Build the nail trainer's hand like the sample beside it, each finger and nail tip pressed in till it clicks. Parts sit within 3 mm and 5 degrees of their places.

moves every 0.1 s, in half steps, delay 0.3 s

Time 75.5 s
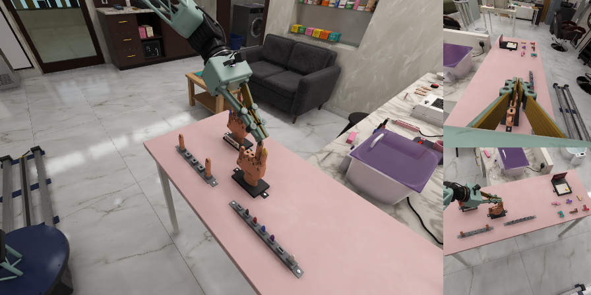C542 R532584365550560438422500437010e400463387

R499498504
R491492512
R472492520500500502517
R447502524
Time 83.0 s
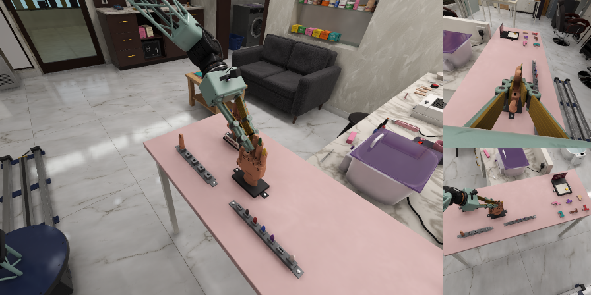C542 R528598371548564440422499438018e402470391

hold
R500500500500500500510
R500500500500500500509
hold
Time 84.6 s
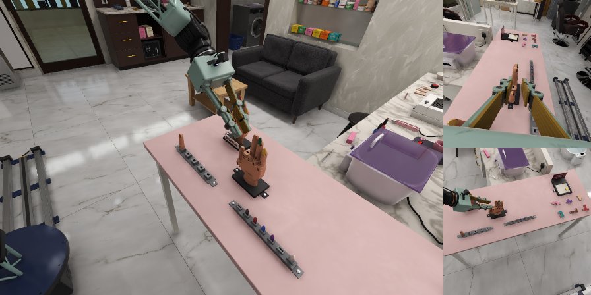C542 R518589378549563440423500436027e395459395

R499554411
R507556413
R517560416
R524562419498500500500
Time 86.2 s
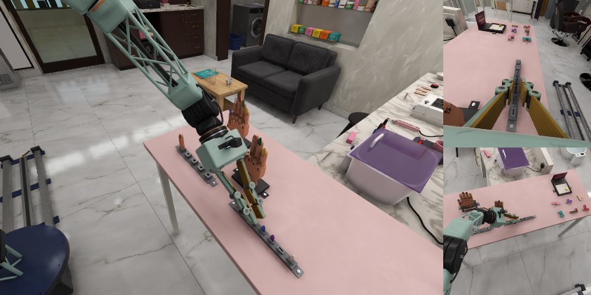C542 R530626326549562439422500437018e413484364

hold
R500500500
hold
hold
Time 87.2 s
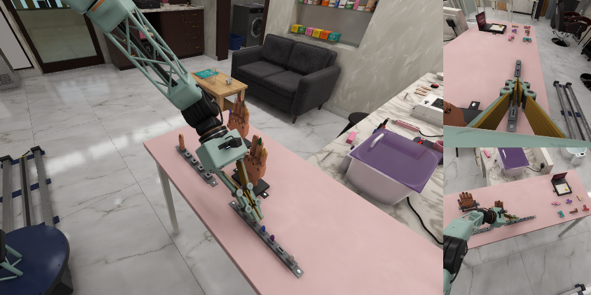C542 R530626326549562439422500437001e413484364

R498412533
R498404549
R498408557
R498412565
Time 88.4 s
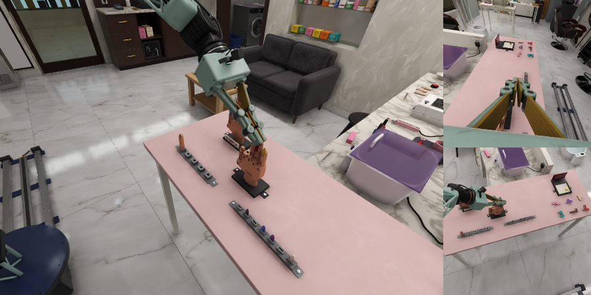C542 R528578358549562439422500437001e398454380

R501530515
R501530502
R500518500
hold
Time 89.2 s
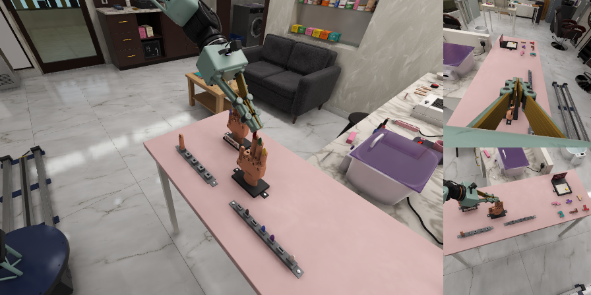C542 R528579369549562439422500437001e397457388

R504500501
R503504503
R503508503
R502510500
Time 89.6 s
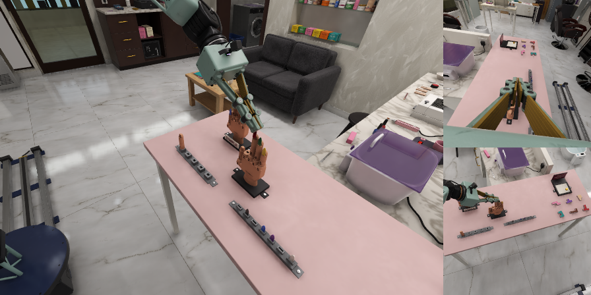C542 R528579369549562439422500437001e397456388

R500512500
R500512500
R500514500
R500516500
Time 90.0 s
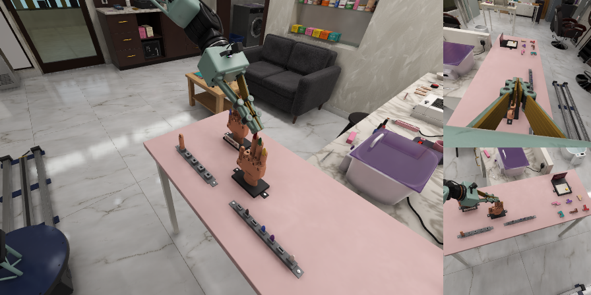C542 R529580369549562439422500437001e398458388

R500520500
R500520500500500500500
R502500500
hold
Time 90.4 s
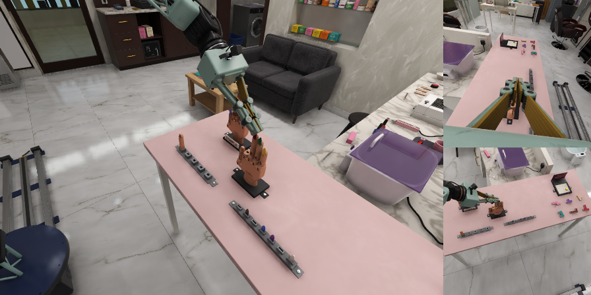C542 R529582369549562439422500437001e398459388

hold
R500502500
hold
hold
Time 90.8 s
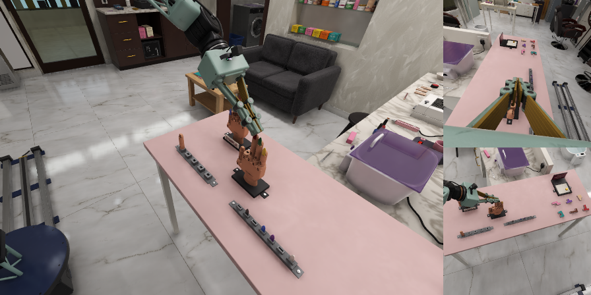C542 R529582369549562439422500438001e398459388

R500502502500500500510
R500502502502500500509
hold
hold
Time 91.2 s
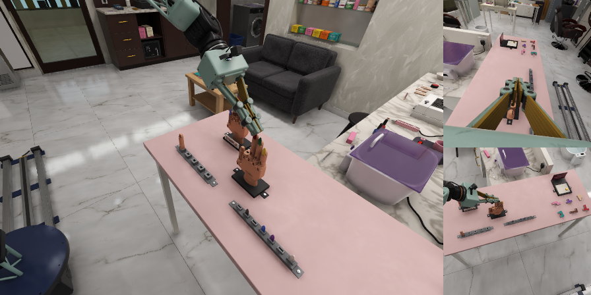C542 R529582369549562439422500437001e398459388

R500500502
R491490510
R478484523500500500517
R451484542
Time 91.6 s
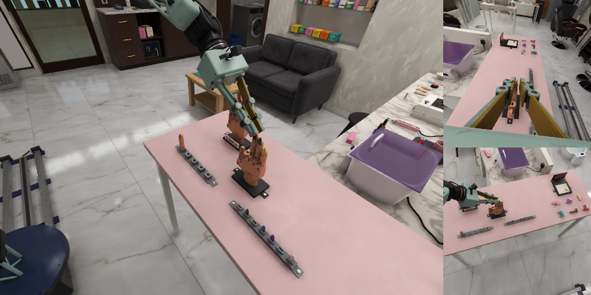C542 R529582369549562439422500437015e398459388

R427496554
R414508559
R408520556501502502500
R409530552
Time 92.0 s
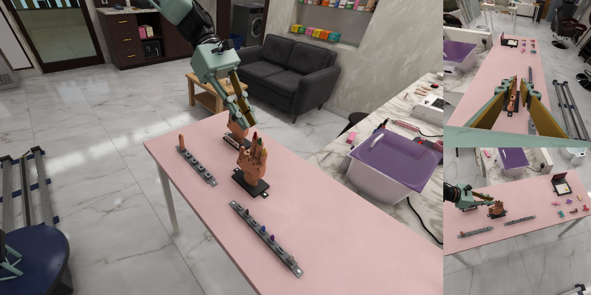C542 R523580374550562439422500437020e394454391

R410534550501502504500
R412540550502502507500
R412542549
R412544547
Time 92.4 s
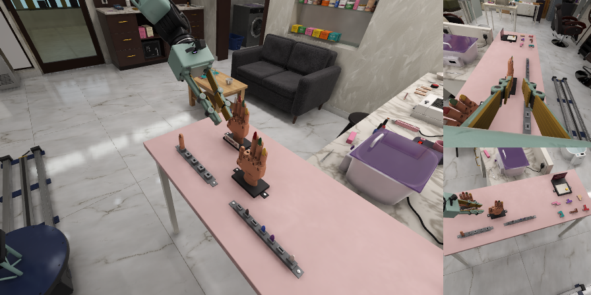C542 R504583387551562440423502436032e386447400

R412550547501504504500
R415554543503504505500
R420560542
R431570537
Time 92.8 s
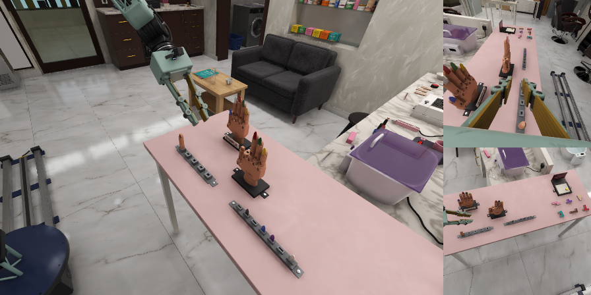C542 R482593399550563441423501436032e380445410

R443578529501502504500
R467580517
R488572505
R500564500
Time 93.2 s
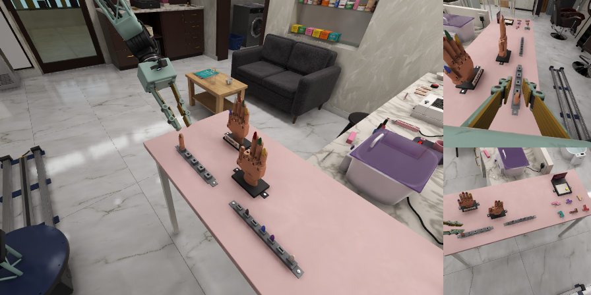C542 R467605407549564441423501437032e376449421

R500552500
R498532500
R500516500
R500504500
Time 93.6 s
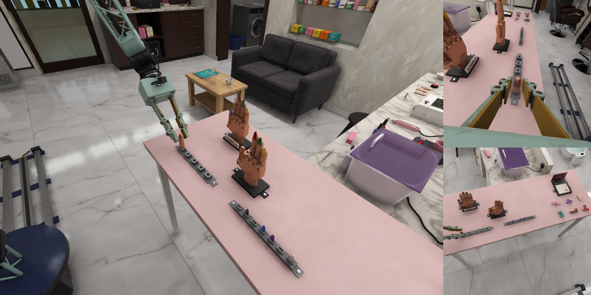C542 R463622409547565441422500438032e379461426

hold
hold
R500500500500500500477
hold
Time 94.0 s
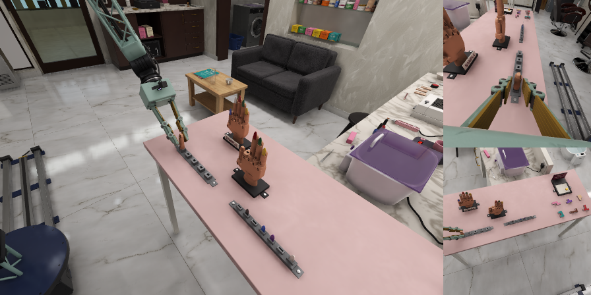C542 R463626409548565441422500437032e380465427

hold
hold
hold
hold
hold
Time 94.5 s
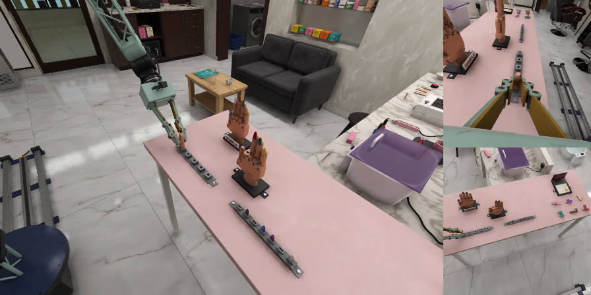C542 R463626409548565441422500437018e380465427

hold
R500484500
R505464497
R521446489
R543440477
R562440464
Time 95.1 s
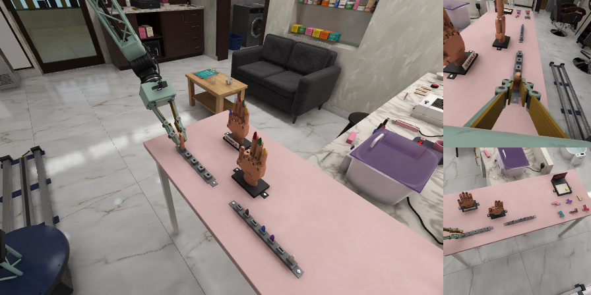C542 R463625409548565441422500437018e380464427

R576440459
R583442456
R583444456
R585446455
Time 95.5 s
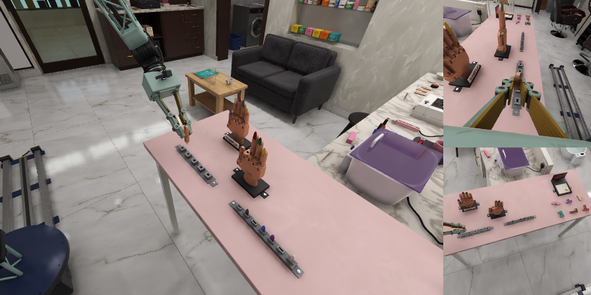C542 R469614405547566441422500437018e380456420

R585450455
R586452453
R588454453
R589456454
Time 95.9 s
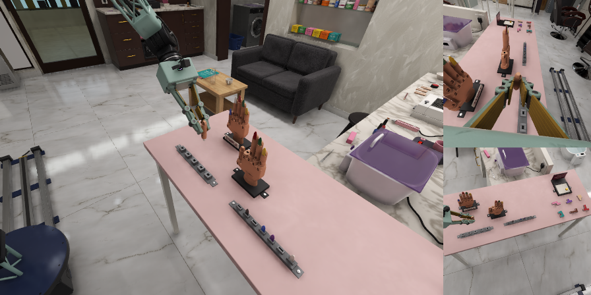C542 R490600395546566441421499438018e385452408

R589460454
R583468456
R573482462
R550506473
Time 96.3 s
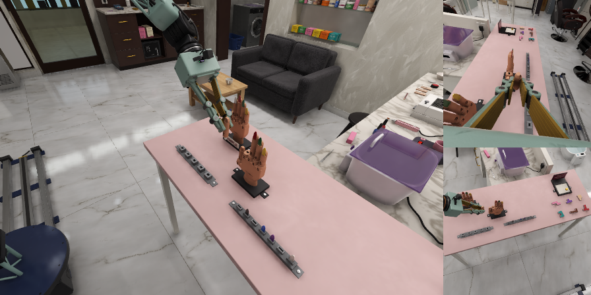C542 R506591386546567441421499438018e391453398

R526530488
R509542498
R502546500
R498536501
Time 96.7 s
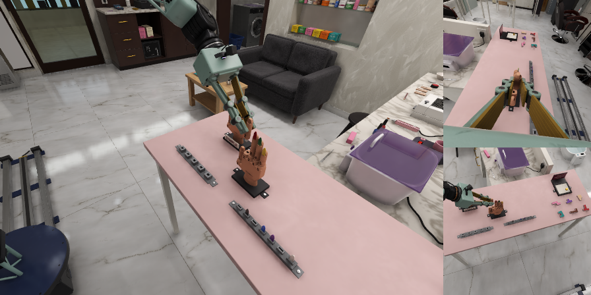C542 R524586376545567441421499438018e397459391

R500520502
hold
hold
hold
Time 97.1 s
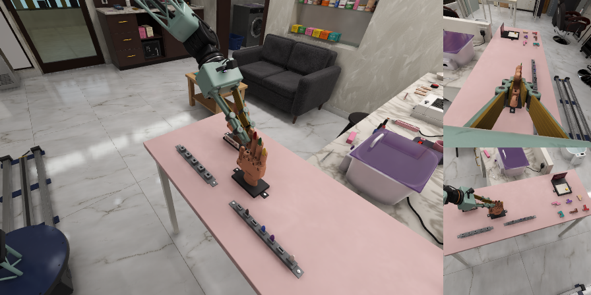C542 R525594375548565441422500437018e399465392

R498500500
hold
R500502500
R500504500
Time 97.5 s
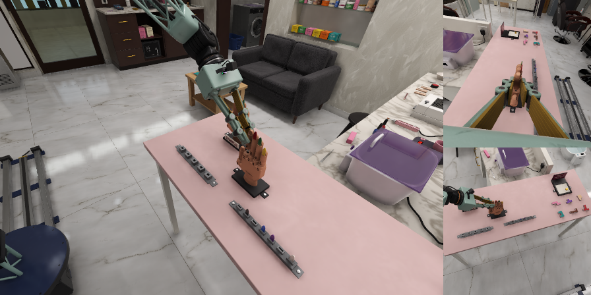C542 R525595376547565441422500437018e399465392

R500508500
R498510500500500498500
R500512500
R500512500
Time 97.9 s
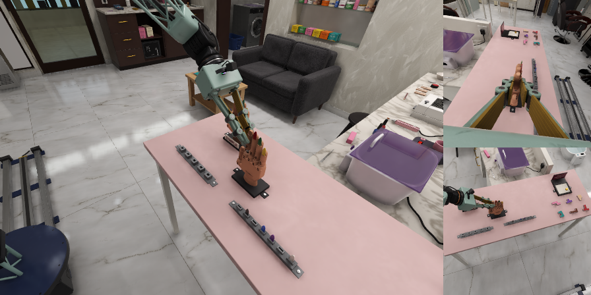C542 R525595376547565441422500437018e399466392

R500512500
R500510500
R500510500
R500510500
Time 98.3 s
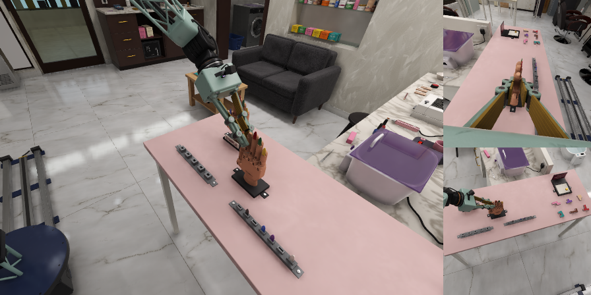C542 R525598376548565441422501437018e400467392

R500514500
R500518500
R500524500
R500528500
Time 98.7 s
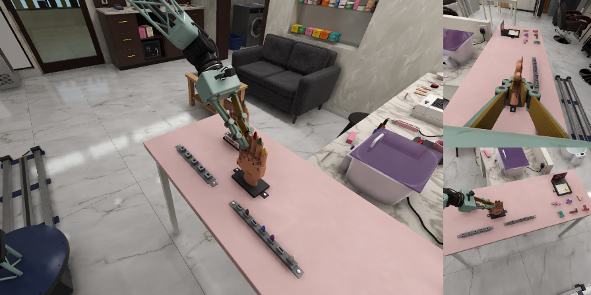C542 R525599376548565441422501437018e400468393

R500532500503500503500
R500534500
R502504500502500500500
R502504500501500502500
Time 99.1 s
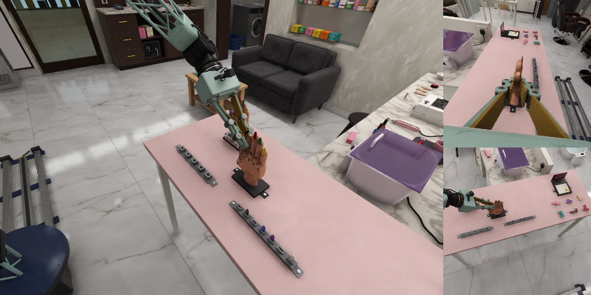C542 R525600376549564440422501438018e400470393

hold
hold
hold
hold
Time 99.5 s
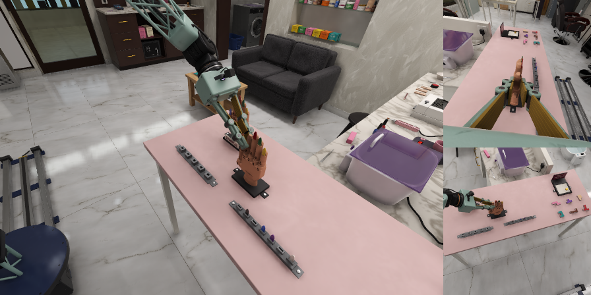C542 R525600376548564440422501438018e400469393

R500500500500500500500
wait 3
R500500500500500500510
R500500500500500500509
hold
hold
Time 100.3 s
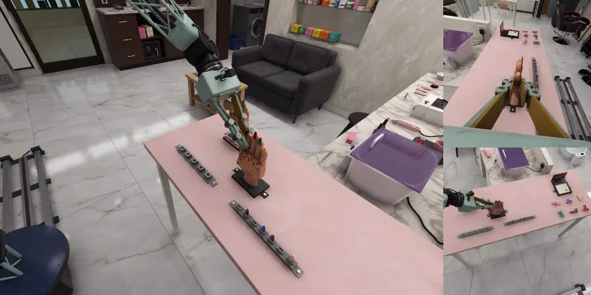C542 R525600376548564440422501438018e400469393

R500500502
R494492509503500503500
R486484517
R477470525502500500500
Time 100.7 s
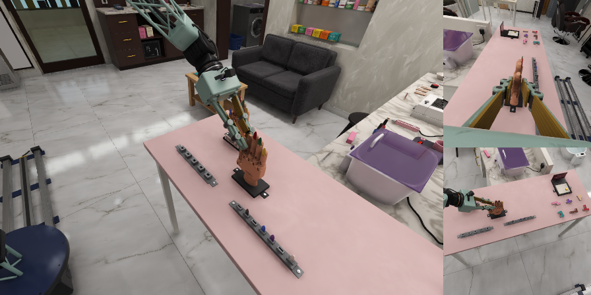C542 R525600376548564440422501438027e400469393

R472464532
R463456532
R461452524500500500491
R467466492
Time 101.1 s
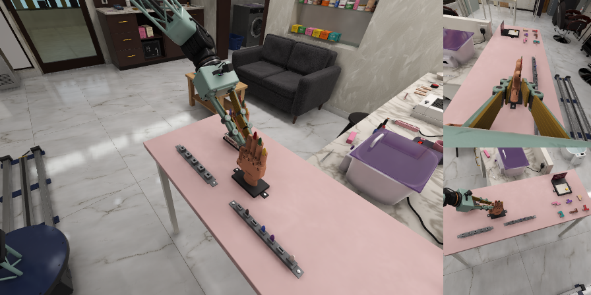C542 R522596379548565441422501438027e398465394

R476482457500502502500
R491504426
R504520406498502501500
R516530399
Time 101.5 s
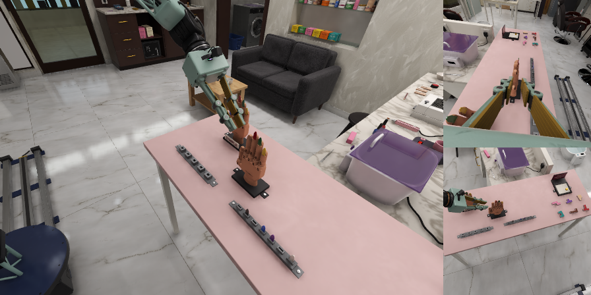C542 R514587383549565442423502437019e392454396

R522534402
R529536406498500500500
R532540409
R536542412497500497500
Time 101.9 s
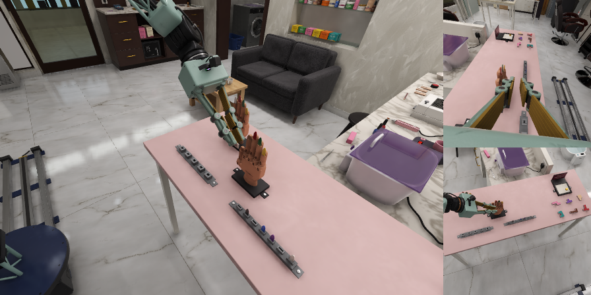C542 R515590364548564441422501437018e395452386

R538540412
R543544416
R545544416499498498500
R549544419
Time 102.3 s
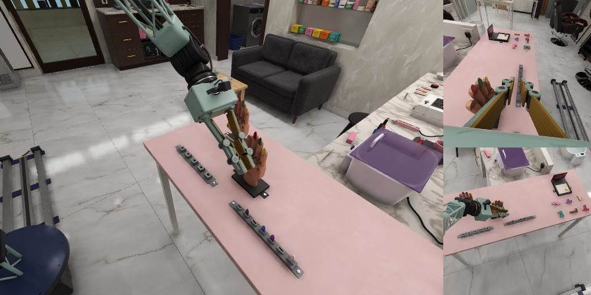C542 R521598344548563439422500438018e402459375

R552546422497498495500
R553548425
R555550427
R554550431
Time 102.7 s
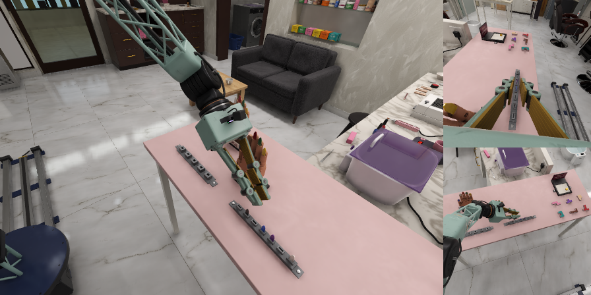C542 R530607328548563439422499438018e409471363

R553548437497496495500
R542542453
R531530466
R519516482
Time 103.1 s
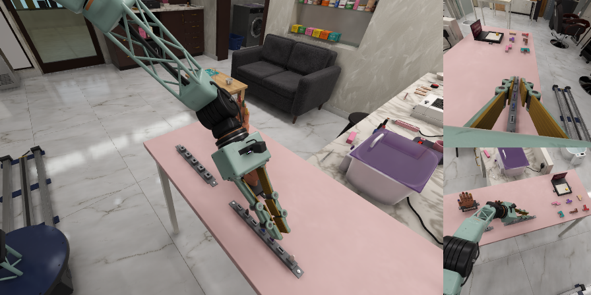C542 R543619309548562438421499439018e415487353

R510510492
hold
hold
hold
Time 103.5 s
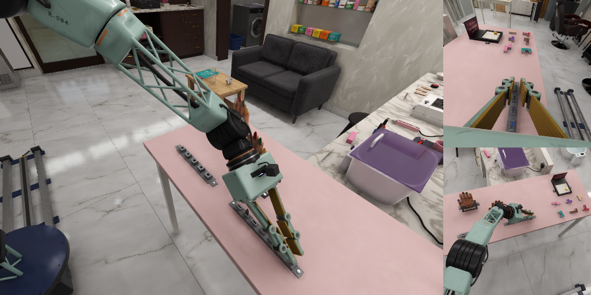C542 R550626301549561438422499438018e418499347

R502500500500500500482
hold
R500500500
hold
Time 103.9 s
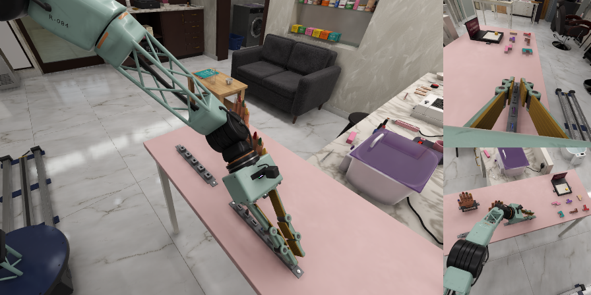C542 R550627301550560438422500437018e418499347

hold
hold
hold
hold
